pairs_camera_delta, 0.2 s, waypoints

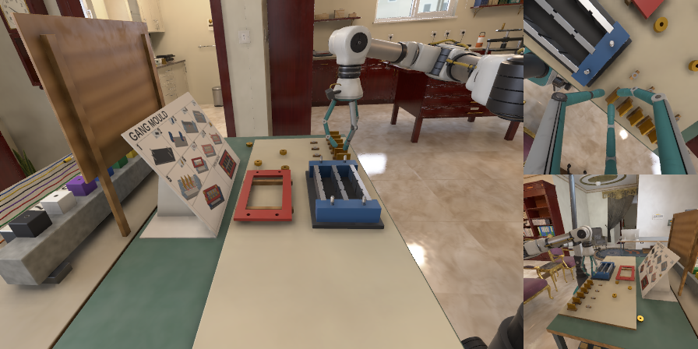R 258 -96 828, 6 88 47, -15 -45 88, 28, tips 0 -20 199, 18 10 199, -17 11 199. Base. Camera 417, -6 -88 -47

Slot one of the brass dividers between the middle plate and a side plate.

position x=+16 y=+9 z=+32 rotation rx=+1.4 ry=+12.0 rz=+6.2 grip=+1 index index_x=+0 index_y=+0 index_z=+0 middle middle_x=+0 middle_y=+0 middle_z=+0 | base forward=+0 left=+0 turn_left=+0.0
